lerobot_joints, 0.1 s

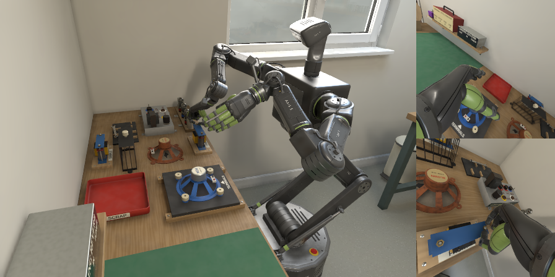R joints 112 41 -118 121 66 -90 123, 457 -213 90, -1 0 -100, 72 -69 0, 7, tips 17 31 107, 18 63 108, 6 44 73, -10 41 64, -21 38 57. L joints 81 48 -50 131 43 -103 133, 499 173 322, 66 -51 -56, -61 -79 1, 96, tips 15 12 123, 21 -106 124, 4 -106 125, -13 -107 122, -28 -104 102. Torso joints 318. Base. Camera 751 971 698, -25 -84 -49, -96 28 2
{"right_j1.pos": 111.7, "right_j2.pos": 40.9, "right_j3.pos": -117.6, "right_j4.pos": 120.6, "right_j5.pos": 66.1, "right_j6.pos": -90.5, "right_j7.pos": 123.2, "right_grip.pos": 7, "right_thumb_x.pos": 17.2, "right_thumb_y.pos": 31.3, "right_thumb_z.pos": 106.6, "right_index_x.pos": 17.9, "right_index_y.pos": 63.3, "right_index_z.pos": 108.2, "right_middle_x.pos": 6.4, "right_middle_y.pos": 43.6, "right_middle_z.pos": 73.3, "right_ring_x.pos": -9.8, "right_ring_y.pos": 41.0, "right_ring_z.pos": 63.8, "right_little_x.pos": -21.3, "right_little_y.pos": 38.4, "right_little_z.pos": 57.4, "left_j1.pos": 81.3, "left_j2.pos": 48.4, "left_j3.pos": -50.1, "left_j4.pos": 131.4, "left_j5.pos": 42.6, "left_j6.pos": -102.8, "left_j7.pos": 132.7, "left_grip.pos": 100, "left_thumb_x.pos": 15.0, "left_thumb_y.pos": 12.0, "left_thumb_z.pos": 123.1, "left_index_x.pos": 21.1, "left_index_y.pos": -105.6, "left_index_z.pos": 124.2, "left_middle_x.pos": 4.0, "left_middle_y.pos": -106.2, "left_middle_z.pos": 125.3, "left_ring_x.pos": -12.6, "left_ring_y.pos": -106.9, "left_ring_z.pos": 121.5, "left_little_x.pos": -28.2, "left_little_y.pos": -104.4, "left_little_z.pos": 102.2, "t1.pos": 317.6, "forward.pos": 0.0, "left.pos": 0.0, "turn_left.pos": 0.0}

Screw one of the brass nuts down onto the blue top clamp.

{"right_j1.pos": 113.9, "right_j2.pos": 50.7, "right_j3.pos": -119.9, "right_j4.pos": 125.5, "right_j5.pos": 58.1, "right_j6.pos": -74.6, "right_j7.pos": 98.1, "right_grip.pos": 7, "right_thumb_x.pos": 17.2, "right_thumb_y.pos": 31.1, "right_thumb_z.pos": 106.7, "right_index_x.pos": 17.9, "right_index_y.pos": 63.1, "right_index_z.pos": 108.1, "right_middle_x.pos": 6.1, "right_middle_y.pos": 43.6, "right_middle_z.pos": 74.4, "right_ring_x.pos": -9.8, "right_ring_y.pos": 41.0, "right_ring_z.pos": 65.8, "right_little_x.pos": -20.6, "right_little_y.pos": 38.4, "right_little_z.pos": 59.1, "left_j1.pos": 81.4, "left_j2.pos": 48.3, "left_j3.pos": -50.1, "left_j4.pos": 131.3, "left_j5.pos": 42.6, "left_j6.pos": -102.8, "left_j7.pos": 132.6, "left_grip.pos": 100, "left_thumb_x.pos": 15.0, "left_thumb_y.pos": 11.9, "left_thumb_z.pos": 123.1, "left_index_x.pos": 21.1, "left_index_y.pos": -105.6, "left_index_z.pos": 124.2, "left_middle_x.pos": 4.0, "left_middle_y.pos": -106.2, "left_middle_z.pos": 125.3, "left_ring_x.pos": -12.6, "left_ring_y.pos": -106.9, "left_ring_z.pos": 121.5, "left_little_x.pos": -28.2, "left_little_y.pos": -104.4, "left_little_z.pos": 102.2, "t1.pos": 316.9, "forward.pos": -0.1, "left.pos": 0.0, "turn_left.pos": 0.0}
